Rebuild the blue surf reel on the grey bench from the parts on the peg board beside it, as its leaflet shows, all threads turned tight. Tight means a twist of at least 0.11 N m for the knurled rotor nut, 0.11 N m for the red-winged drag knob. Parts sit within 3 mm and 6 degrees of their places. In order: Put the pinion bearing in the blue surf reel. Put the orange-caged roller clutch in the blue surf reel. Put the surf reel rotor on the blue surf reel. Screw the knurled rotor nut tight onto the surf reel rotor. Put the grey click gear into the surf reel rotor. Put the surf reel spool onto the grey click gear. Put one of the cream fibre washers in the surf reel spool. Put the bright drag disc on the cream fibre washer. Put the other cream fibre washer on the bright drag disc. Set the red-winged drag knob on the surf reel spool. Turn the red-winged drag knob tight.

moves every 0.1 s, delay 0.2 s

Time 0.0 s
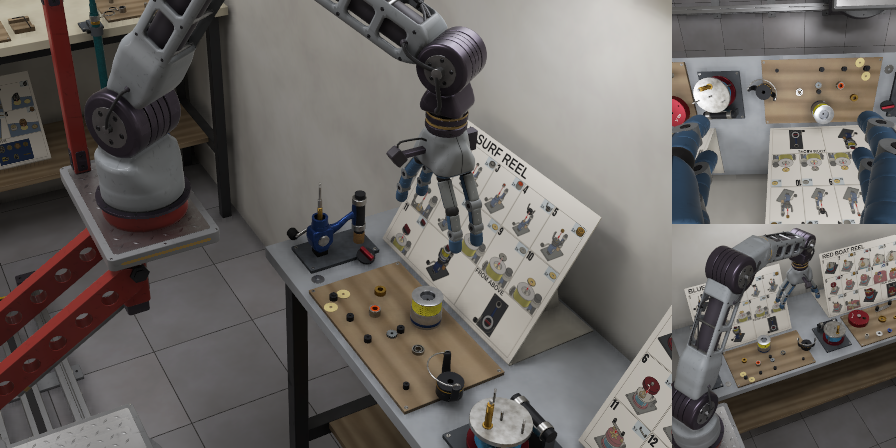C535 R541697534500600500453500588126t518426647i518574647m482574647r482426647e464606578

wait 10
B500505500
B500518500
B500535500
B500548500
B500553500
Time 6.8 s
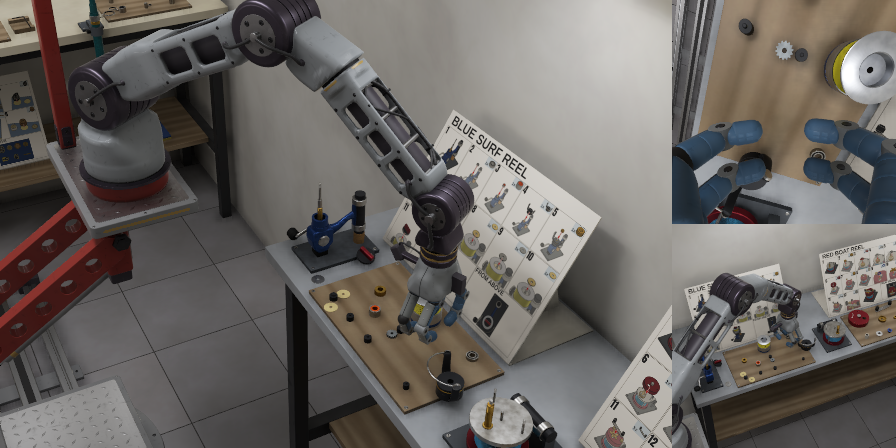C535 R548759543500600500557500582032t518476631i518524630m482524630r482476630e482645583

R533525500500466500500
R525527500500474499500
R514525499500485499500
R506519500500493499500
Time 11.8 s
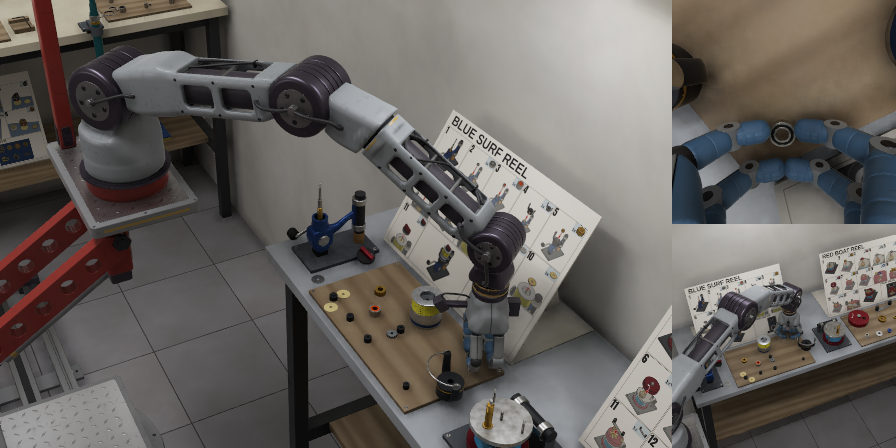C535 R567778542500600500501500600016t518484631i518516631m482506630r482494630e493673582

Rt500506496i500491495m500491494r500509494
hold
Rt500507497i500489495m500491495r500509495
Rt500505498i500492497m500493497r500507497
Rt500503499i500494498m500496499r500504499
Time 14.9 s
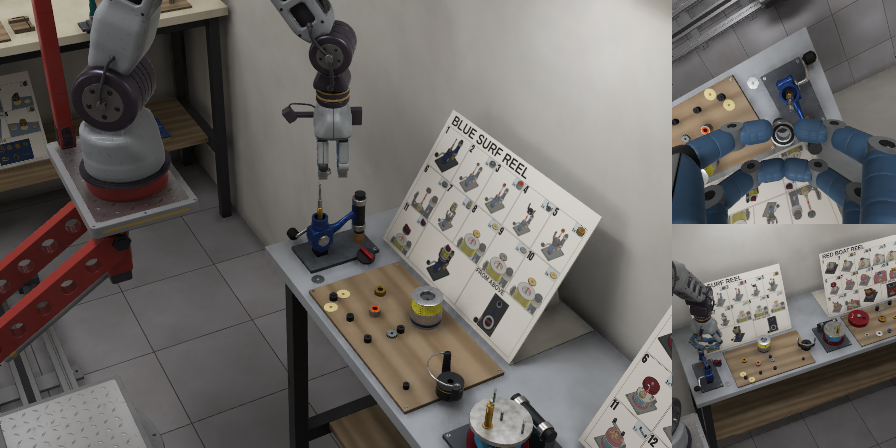C535 R501731616500600499496501600015t518484631i518516631m482506631r482494631e442597625

hold
hold
R497506502501500504500
R494513504501500507500
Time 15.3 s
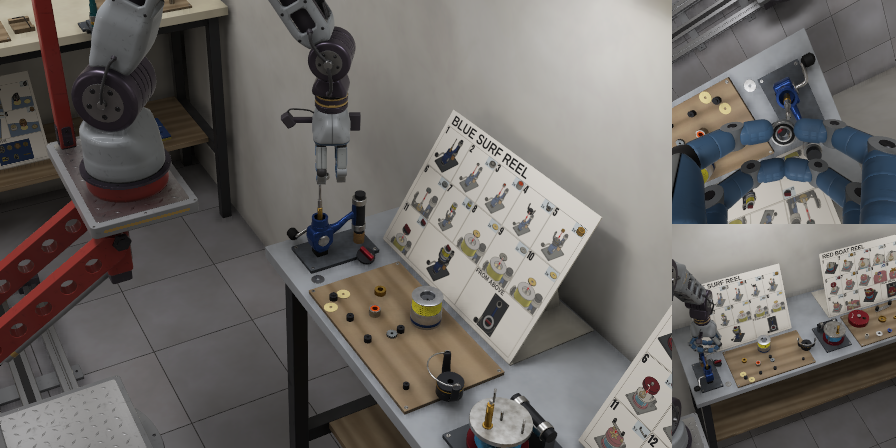C535 R501733616500600500495500600015t518484631i518516631m482506631r482494631e442597625

R496520503
R498522501500500502500
R500523500
R500522500
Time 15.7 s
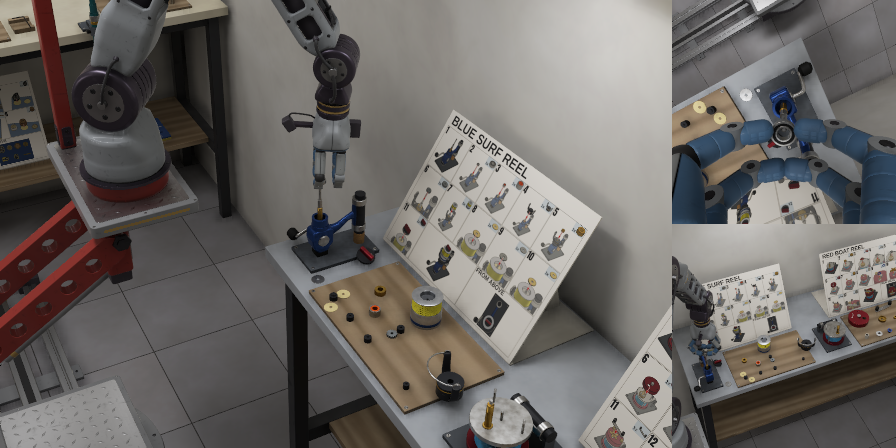C535 R499738617494600501495499600015t518484631i518516631m482506631r482494631e449600625

R500520500
R500517500
R499510500
hold
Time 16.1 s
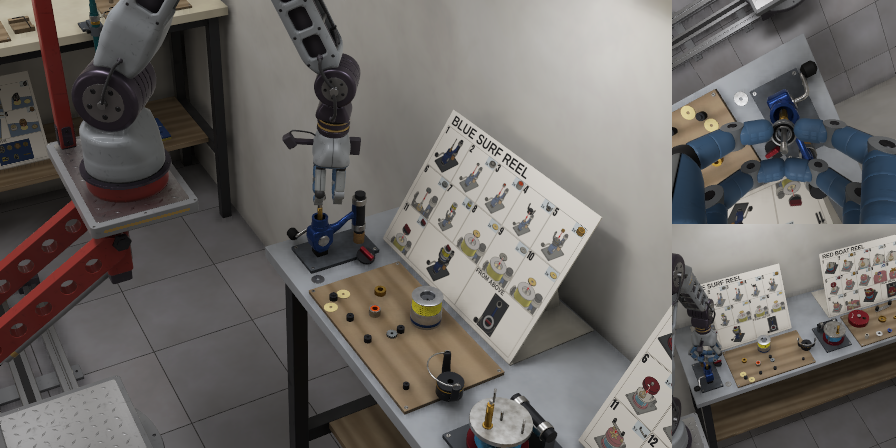C535 R499747617493600501495499600015t518484631i518516631m482506631r482494631e456604624

hold
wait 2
R500502500
R500504500
R500506500
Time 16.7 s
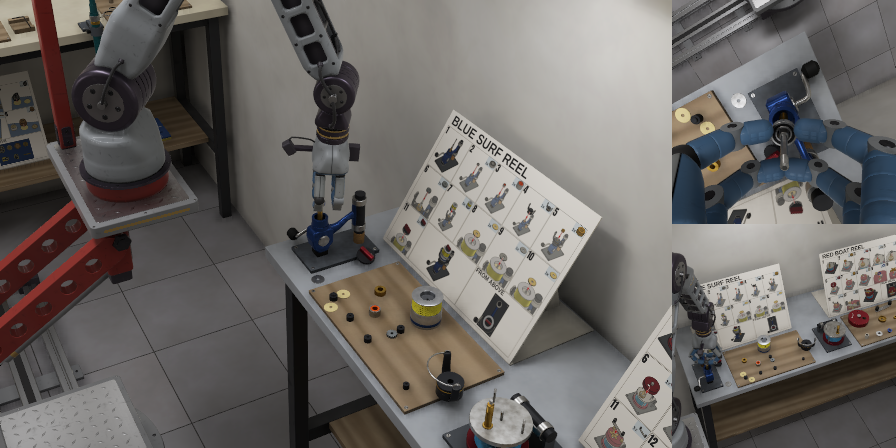C535 R499748617493600501495499600015t518484631i518516631m482506631r482494631e457605623

R500506500
R500506500
R500505500
R500505500
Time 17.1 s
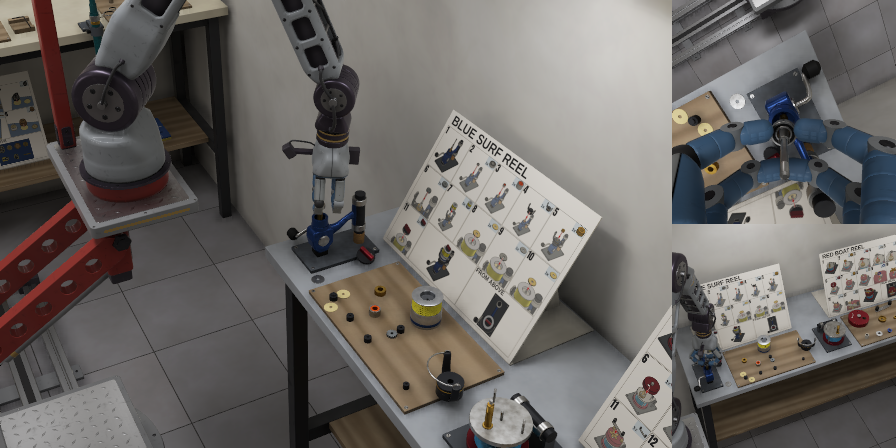C535 R499751617493600501495499600015t518484631i518516631m482506631r482494631e459606623

R500506500
R500506500
R500506500
R500505500
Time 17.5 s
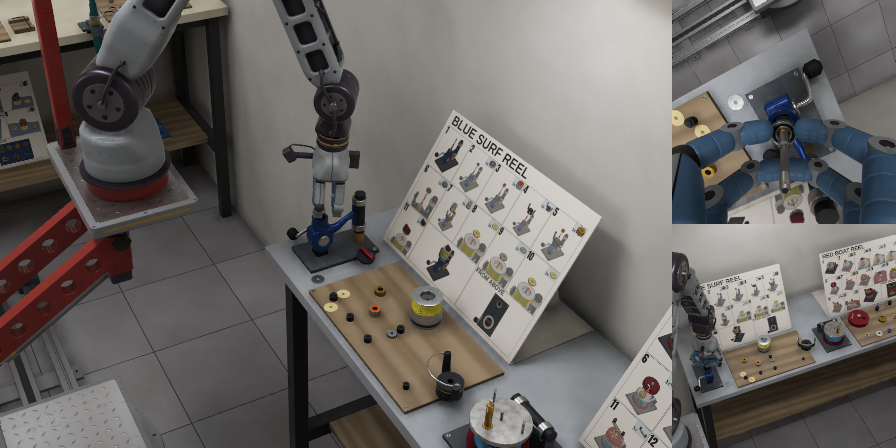C535 R499753617493600501495499600015t518484631i518516631m482506631r482494631e461607623

R500506500
R500506500
R500506500
R500505500
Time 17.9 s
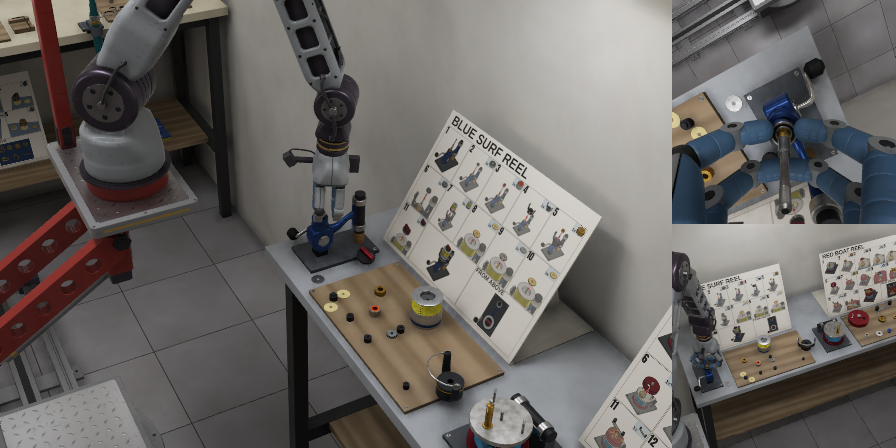C535 R499755617493600501495499600015t518484631i518516631m482506631r482494631e462608623

R500505500
Ri500494497m500495497r500505497
R500500500t500504498i500493497m500494496r500506496
Ri500492497m500493496r500507496
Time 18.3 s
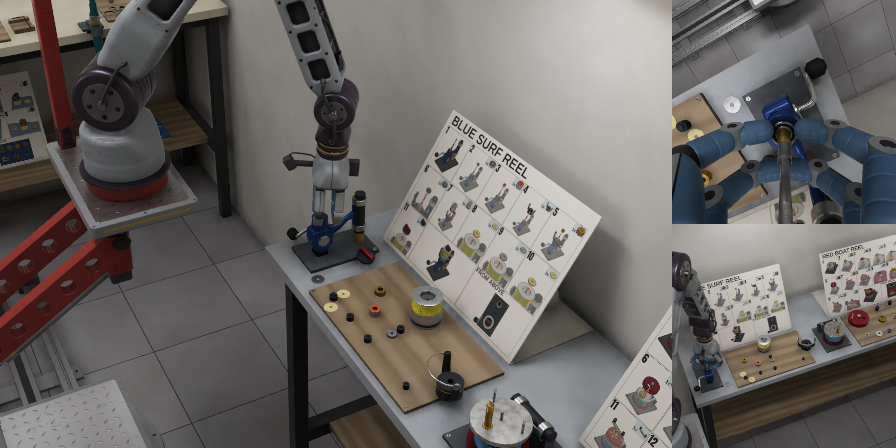C535 R499757617493600501495499600016t518484630i518516631m482506631r482494631e464609622

hold
Rt500505498i500492496
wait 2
Rt500504498i500493497m500494497r500506497
R500500501t500502499i500497499m500497499r500502499
Rt500499500i500501500m500500501r500500501
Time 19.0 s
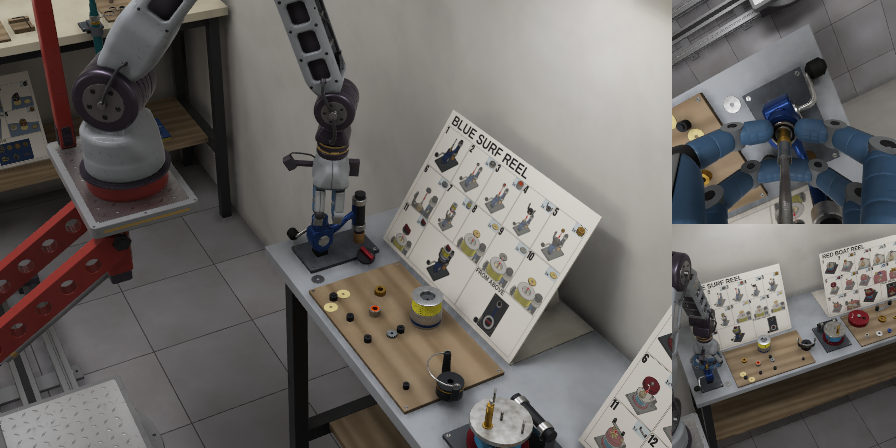C535 R499757617493600500495499600015t518485631i518516631m482506630r482494630e464609622

Rm500501500r500499500
Rt500499500
Rt500498500i500502500m500501499r500499499
R500499500t500497500i500503500m500502499r500498499
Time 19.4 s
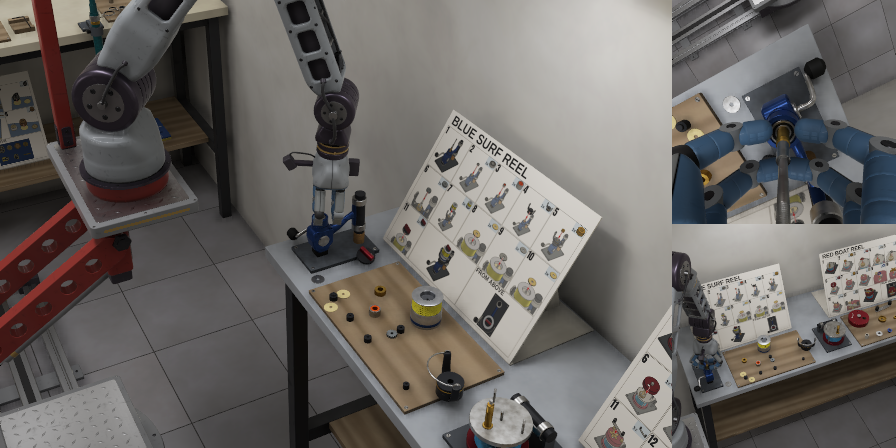C535 R499757617493600501495499600017t518484631i518517631m482507631r482493631e464609623

R500498500t500494500i500506500m500507500r500493500
R500489500t500492500i500509500m500514500r500487500
R500480500t500495500m500513500r500487500
R500473500t500499500i500503500m500509500
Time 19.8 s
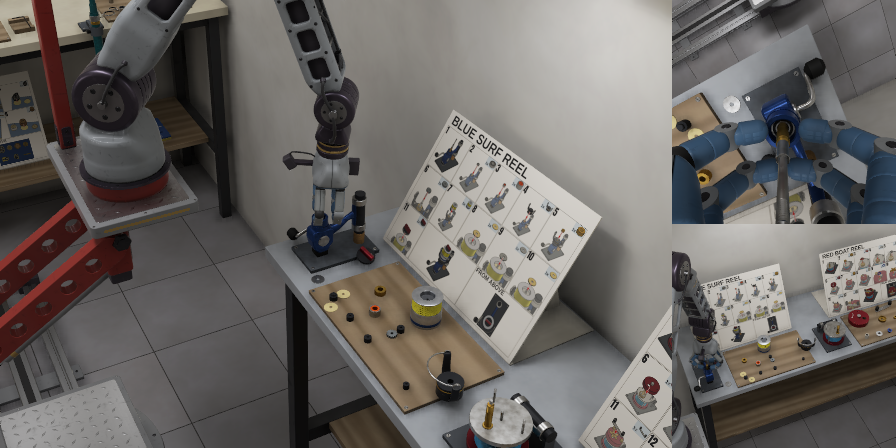C535 R499755617493600501495499600029t518478631i518522631m482514631r482486631e462608623

R500475500r500495500
R500483500i500498500
Rt500501500i500497500
hold
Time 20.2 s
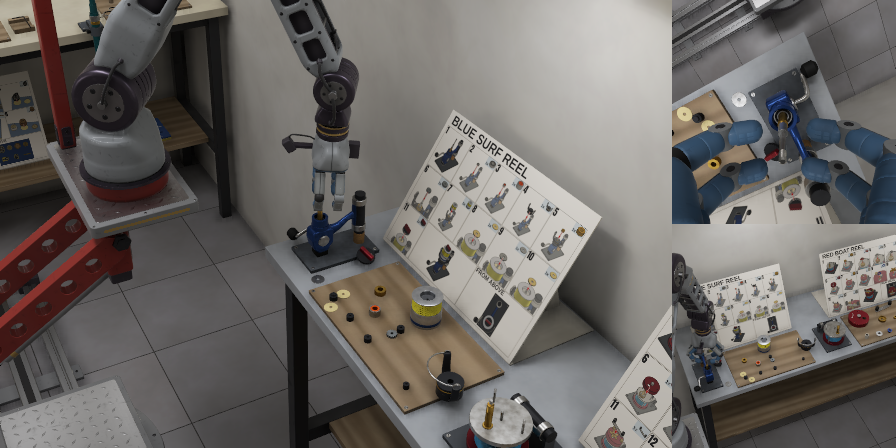C535 R499746617494600500495499600033t518476631i518525631m482522631r482477631e454603624

hold
R500489500t500499500i500501500m500501500r500499500
R501476499
R501460498500501500500m500501500
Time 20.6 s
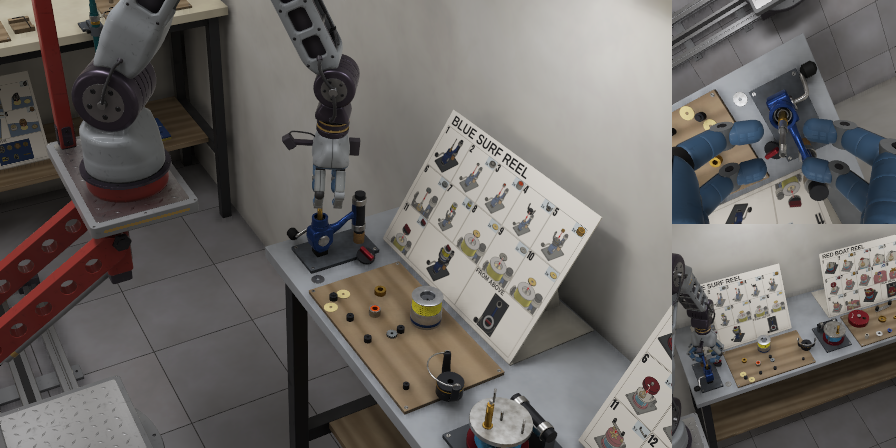C535 R499744617493600501495499600030t518477631i518523631m482523631r482477631e453603624

R504457494500503500500
R511475480500508499500
R519502465500514499500
R523523458500517499500
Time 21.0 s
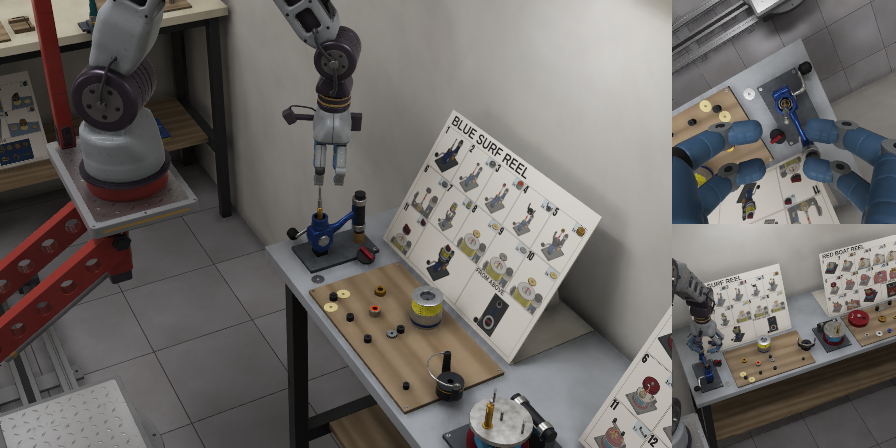C535 R501730614495600501500499600032t518476631i518524631m482524631r482476631e443597624

R523531458499517499500
R523535459499517499500
R522535459499517498500
R521534460498517498500
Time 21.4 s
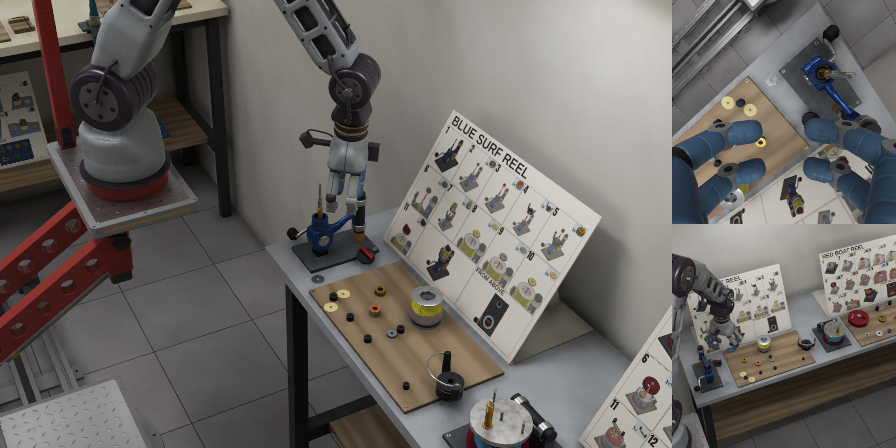C535 R510741597495600502524499597032t518476631i518524631m482524631r482476631e456606614

R521534460498517498500
R521534460498516498500
R521534460499516498500
R519532464499515498500
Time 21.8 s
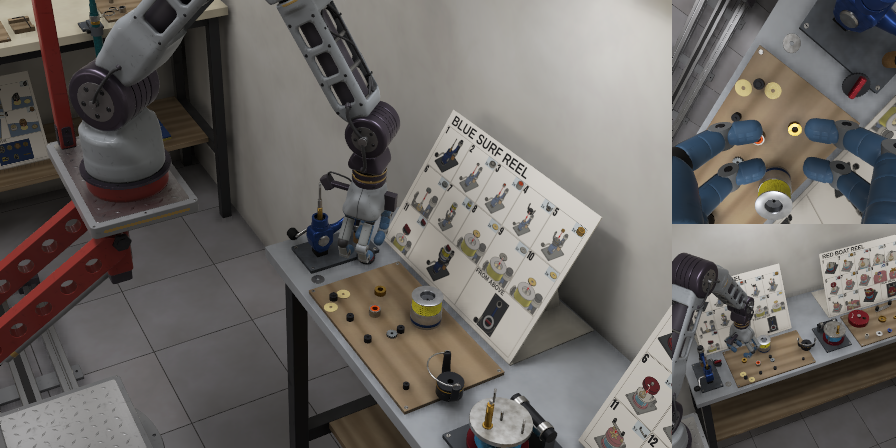C535 R519755581498600501546500589032t518476631i518524631m482524631r482476631e468617602

R516530469499513499500
R510525480498508499500
R505520491499504499500
R501510498
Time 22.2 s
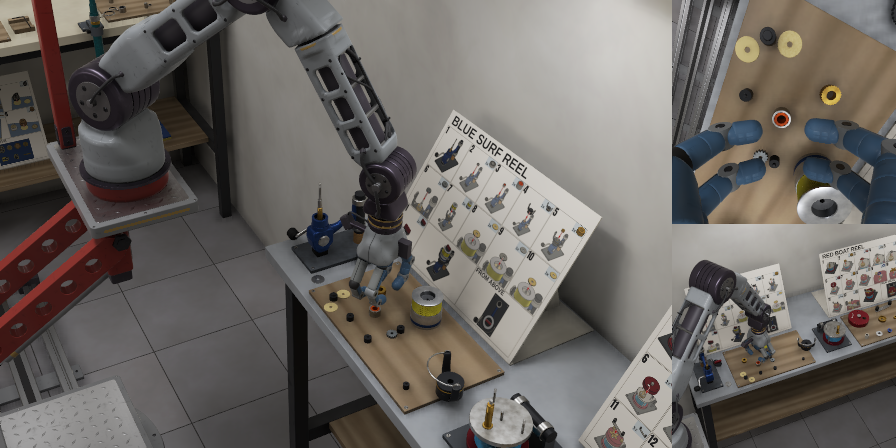C535 R525767568499600500561500579032t518476631i518524631m482524631r482476631e475629593

R500504500
hold
hold
hold
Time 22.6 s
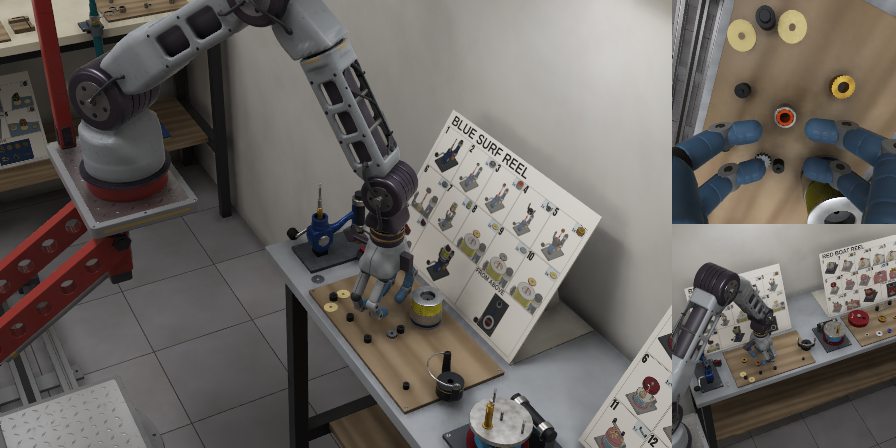C535 R525770568500600500562500579032t518476631i518524631m482524631r482476631e477631593

R500508500
R501516501
R501519501
R500514501
R499508500
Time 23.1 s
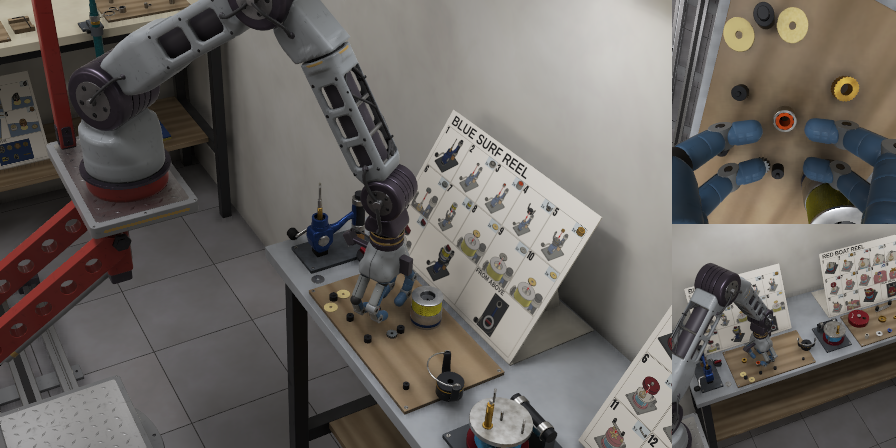C535 R526773568500600500562500579032t518476631i518524631m482524631r482476631e478633592

hold
hold
Rt500502500i500498500m500498500r500502500
Rt500506500i500495500m500495500r500505500
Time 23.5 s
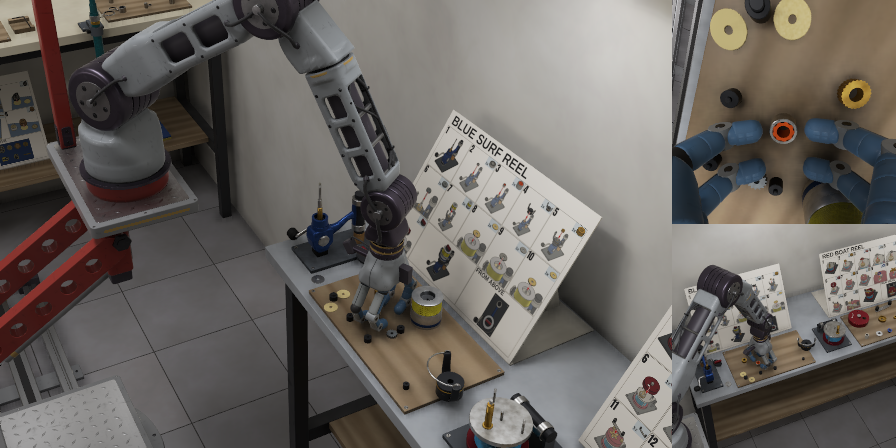C535 R526776568500600500562500579032t518476631i518524631m482524631r482476631e480635591

Ri500495500m500495500r500505500
Ri500495500m500495500r500505500
Rt500502500i500495500m500495500r500505500
Rt500502500i500495500m500495500r500505500
Rt500499500i500499500m500495500r500505500
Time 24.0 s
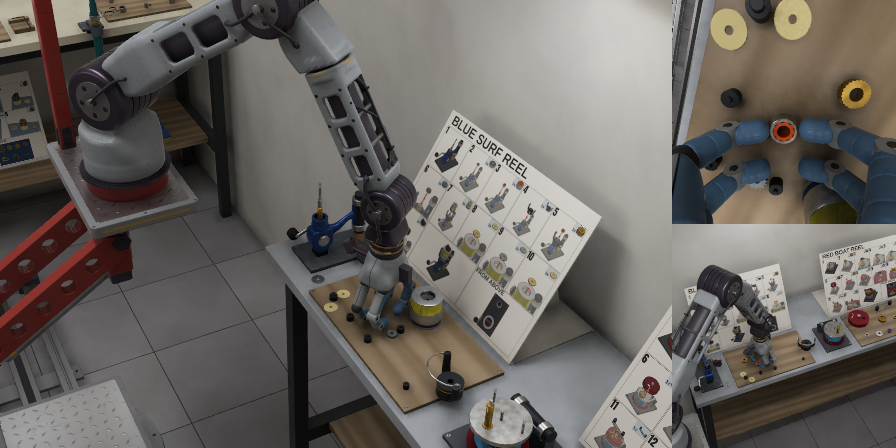C535 R526776568500600500562500579021t518482631i518519631m482518631r482482631e480635591

Rt500498500m500495500r500505500
Ri500500499m500495500r500505500
Rm500495500r500505500
Rm500495500r500505500
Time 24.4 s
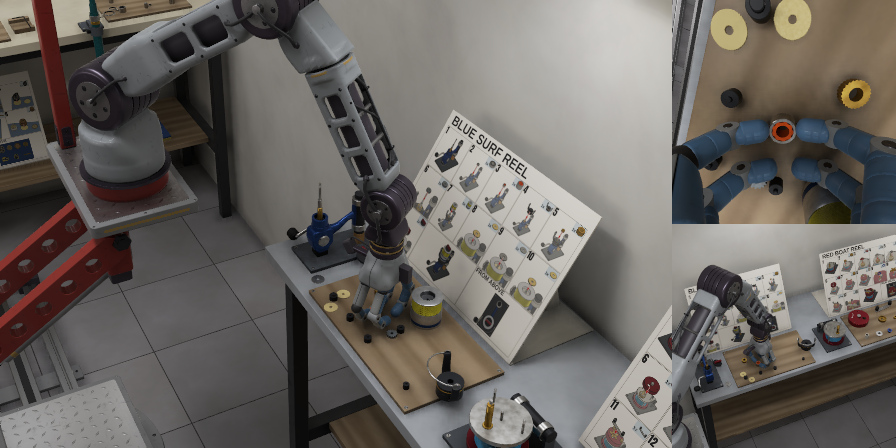C535 R526776568500600500562500579020t518481631i518517631m482513631r482487631e480635591

Rm500495500r500505500
Rt500503499i500499499m500499499r500501499
Rt500506498i500495498m500496497r500504497
Rt500508497i500491496m500493495r500507495
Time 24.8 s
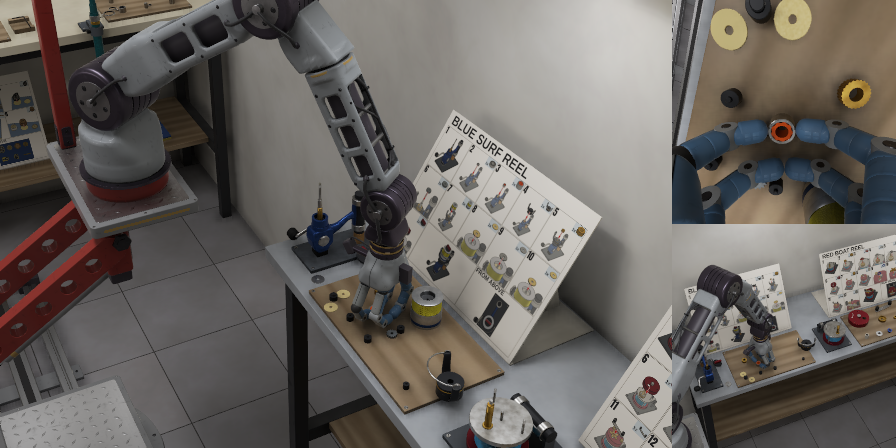C535 R526776568500600500562500579021t518480631i518517631m482507631r482493631e480635591

Rt500507497i500489495m500492495r500508495
Ri500490496
Rt500507497i500490496m500492496r500508496
hold
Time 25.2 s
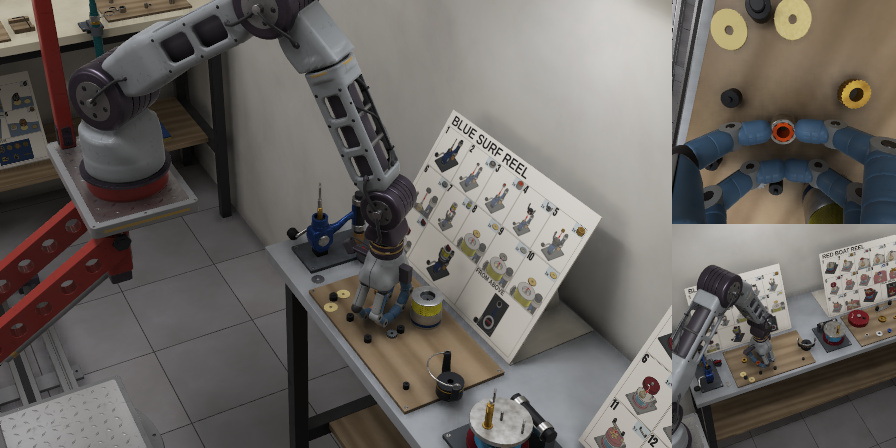C535 R526776568500600500562500579016t518484630i518516630m482506630r482494629e480635591

hold
R499490502
R497478507
R490468518500499500500
R484465529
R480462536
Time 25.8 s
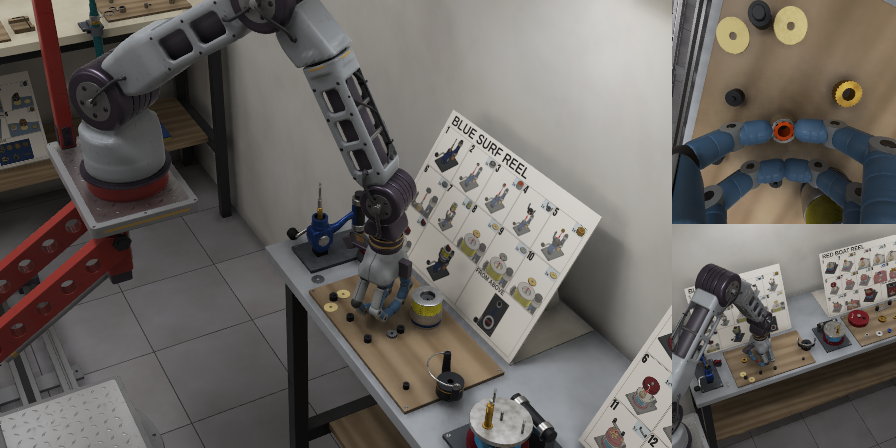C535 R525771570500600500562500579016t518484631i518516631m482506630r482494630e476629594

R479462537
R479463538
R479463537500499501500
R479463537
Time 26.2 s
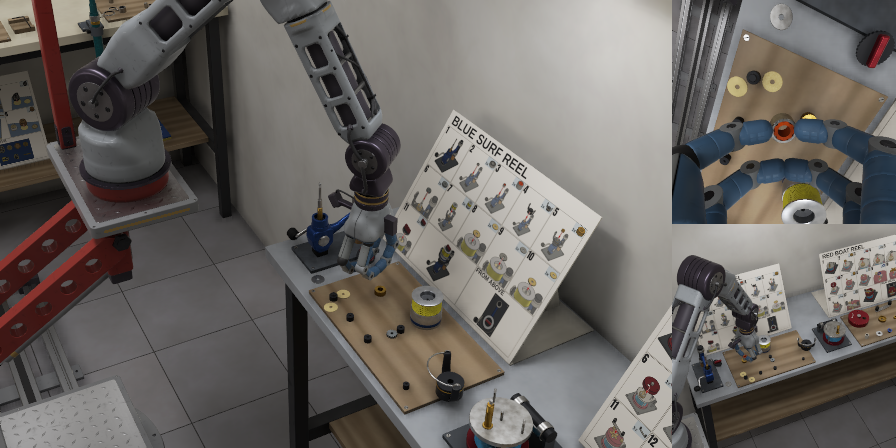C535 R517756584500600500561500579016t518484631i518516631m482506630r482494630e466614606

R479463537
R479463538
R479464537501499500500
R480470535
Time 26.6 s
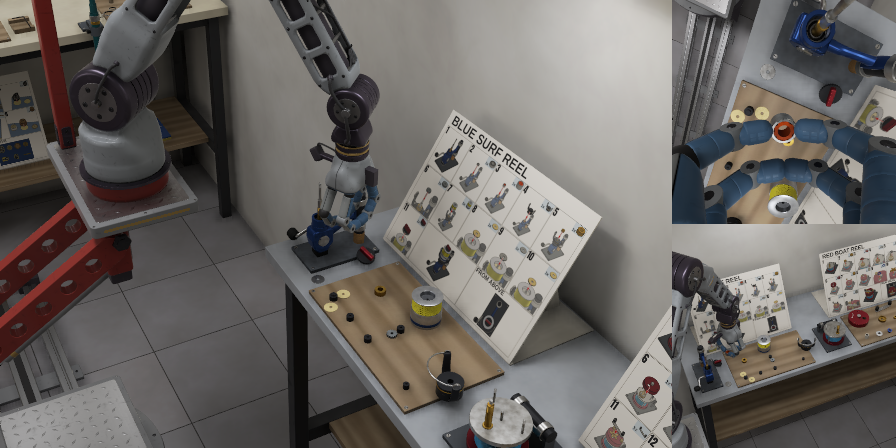C535 R508741599500600499560501580016t518484631i518516631m482506630r482494630e451602617

R483479531
R489495522t500506497i500489494
R494508511
R499511503
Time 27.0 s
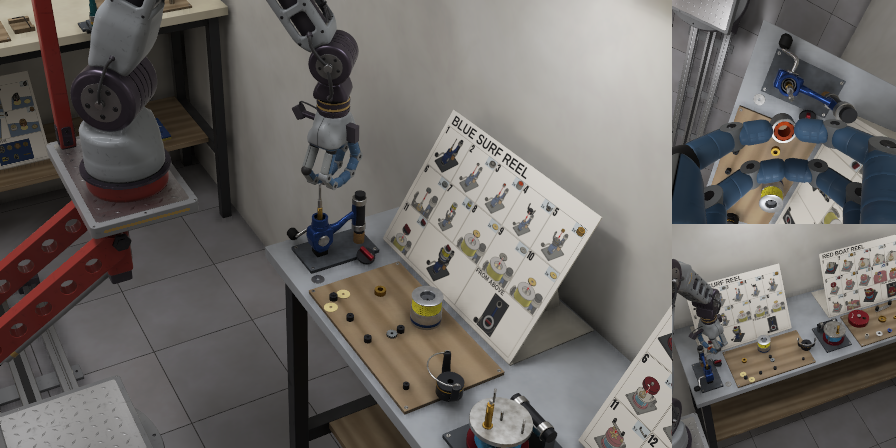C535 R501730613500600500560500580016t518484631i518516631m482506630r482494630e440596625

hold
hold
hold
R499502500507500497500
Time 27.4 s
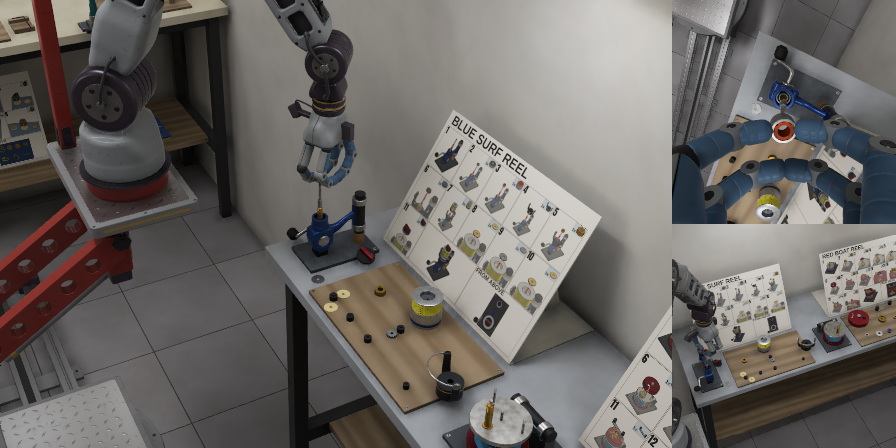C535 R500733615500600500560500580016t518484631i518516631m482506630r482494630e442597624

R499505500513500493500
R499512498512500493500
R500520499506500496500
R500525499
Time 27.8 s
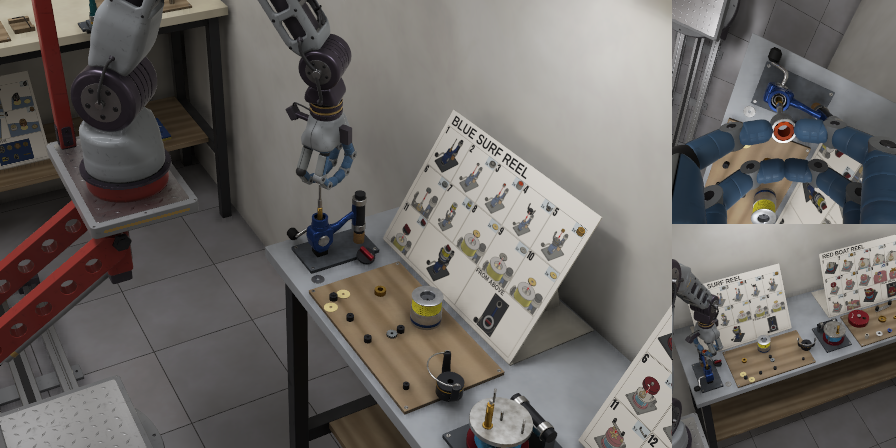C535 R500734615504600509560491580016t518484631i518516631m482506630r482494630e441597622

R499525500
R500523500
R499520500
R500512500
